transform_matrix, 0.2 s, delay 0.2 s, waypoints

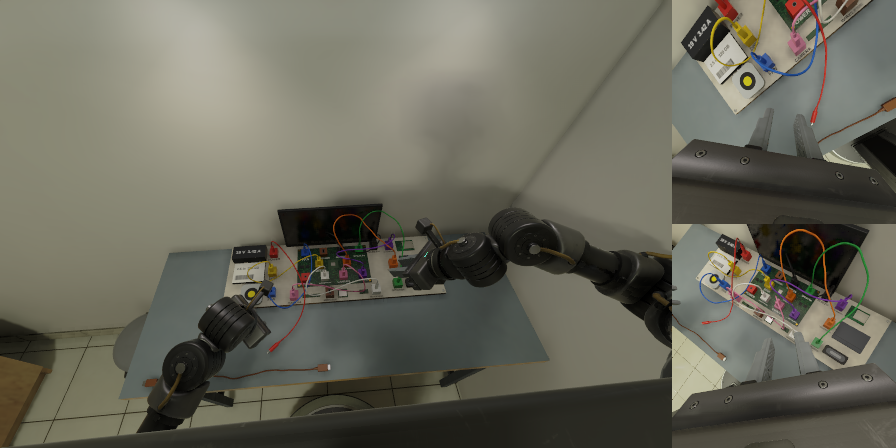R 438 -189 240, 42 41 -81, 70 -71 0, 29. L 381 173 133, 37 -1 -93, -74 -61 -29, 30. Base. Head -5 52. Camera 124 -7 827, 62 -5 -79, -9 -100 0
right matrix: 0.577 0.700 0.420 0.438 0.565 -0.714 0.414 -0.189 0.589 -0.002 -0.808 0.240; gripper: 0.029
left matrix: 0.567 -0.738 0.365 0.381 -0.792 -0.611 -0.006 0.173 0.228 -0.286 -0.931 0.133; gripper: 0.030
base: 0.000 0.000 0.000
head: -0.086 0.906

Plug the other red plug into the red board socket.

right matrix: 0.580 0.697 0.421 0.439 0.562 -0.717 0.412 -0.189 0.589 -0.003 -0.808 0.239
left matrix: 0.653 -0.752 0.092 0.325 -0.746 -0.660 -0.093 0.169 0.130 -0.008 -0.991 0.074
base: 0.000 0.000 0.001
